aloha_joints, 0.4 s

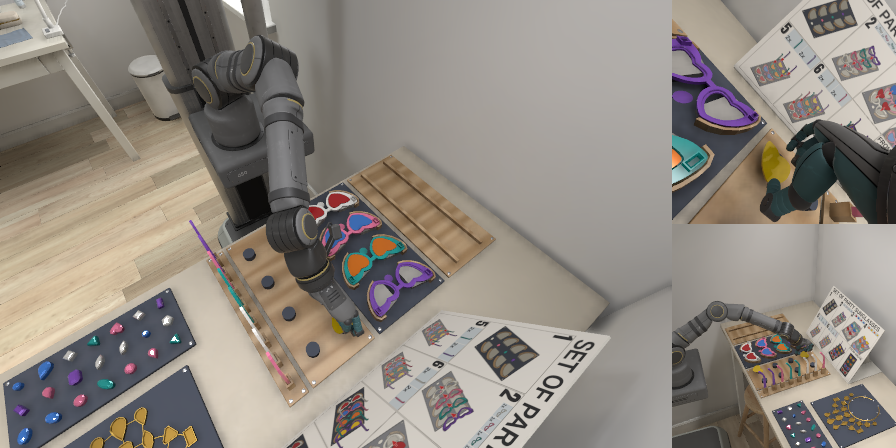R joints -19 58 -43 69 70 39 -51, 669 -28 852, 0 0 -100, 99 12 0, 27, tips 13 12 91, 13 67 92, 5 37 63. Torso joints 496. Base. Camera 830 -128 1434, -50 29 -82, 52 85 -2
[-0.330, 1.009, -0.758, 1.210, 1.215, 0.682, -0.894, 0.34, 0.013, 0.012, 0.091, 0.013, 0.067, 0.092, 0.005, 0.037, 0.063, 0.496, 0.000, 0.000, 0.000]

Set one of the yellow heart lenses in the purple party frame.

[-0.324, 1.015, -0.748, 1.212, 1.227, 0.669, -0.909, 0.34, 0.013, 0.012, 0.091, 0.013, 0.067, 0.092, 0.005, 0.037, 0.063, 0.496, 0.000, 0.000, 0.000]
